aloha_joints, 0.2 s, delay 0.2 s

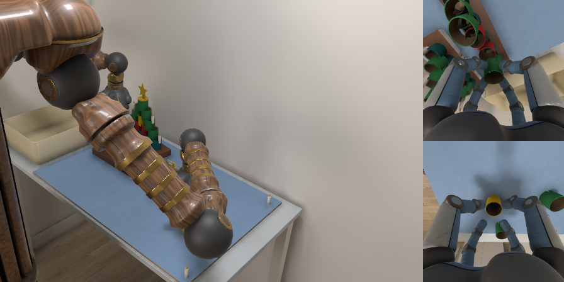R joints 81 53 -115 124 46 -93 94, 463 -277 91, 0 0 -100, 72 -70 0, 55, tips 0 -37 178, 38 0 178, 0 38 179, -37 0 178. L joints 56 67 -102 116 59 -99 77, 576 256 186, 2 18 -98, -97 -25 -6, 41, tips 0 31 178, 31 0 178, 0 -29 178, -30 1 178. Torso joints 448. Base. Camera -380 -985 1021, 69 52 -50, 63 -77 7
[0.973, 1.165, -1.773, 2.022, 1.021, -1.724, 1.338, 0.21, 0.000, 0.031, 0.178, 0.031, 0.000, 0.178, 0.000, -0.029, 0.178, -0.030, 0.001, 0.178, 1.410, 0.922, -2.012, 2.161, 0.801, -1.624, 1.649, 0.28, 0.000, -0.037, 0.178, 0.038, 0.000, 0.178, 0.000, 0.038, 0.179, -0.037, 0.000, 0.178, 0.448, 0.000, 0.000, 0.000]

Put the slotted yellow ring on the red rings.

[0.985, 1.147, -1.787, 2.011, 0.998, -1.703, 1.339, 0.13, 0.000, 0.027, 0.177, 0.026, 0.000, 0.176, 0.000, -0.024, 0.176, -0.024, 0.000, 0.176, 1.413, 0.907, -2.039, 2.119, 0.774, -1.588, 1.632, 0.28, 0.000, -0.038, 0.178, 0.037, 0.000, 0.178, 0.000, 0.037, 0.179, -0.036, 0.000, 0.178, 0.448, 0.000, 0.000, 0.000]
